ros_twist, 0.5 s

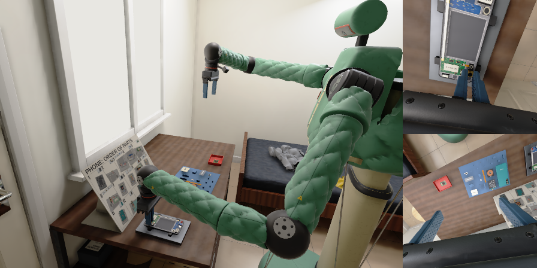R 681 81 504, 0 0 -100, 0 100 0, 110. L 711 576 53, 0 1 -100, -14 99 1, 10. Camera 262 1160 720, 36 -86 -36, -91 -41 6

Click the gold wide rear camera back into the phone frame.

right_twist: {linear: {x: 0.000, y: -0.001, z: 0.000}, angular: {x: 0.00, y: 0.00, z: 0.00}}
right_gripper: {position: 0.110}
left_twist: {linear: {x: -0.001, y: 0.000, z: -0.011}, angular: {x: 0.00, y: 0.00, z: 0.00}}
left_gripper: {position: 0.000}
